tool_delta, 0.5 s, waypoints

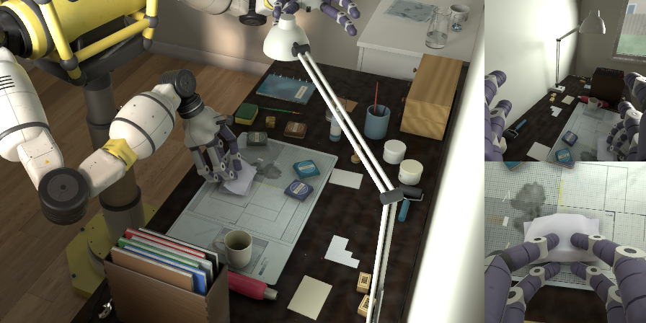R -64 1169 1356, 41 90 -12, -29 0 -96, 19, tips 29 -22 235, 29 22 235, -29 22 235, -29 -22 235. L 210 743 1547, 0 7 -100, -100 -3 0, 202, tips 29 117 235, 29 -117 234, -29 -117 234, -29 117 234. Camera 1953, -1 64 77, 100 1 0

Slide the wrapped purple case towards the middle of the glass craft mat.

R514536508500500500499t500501499i500500500m500500500r500500500 L500500500
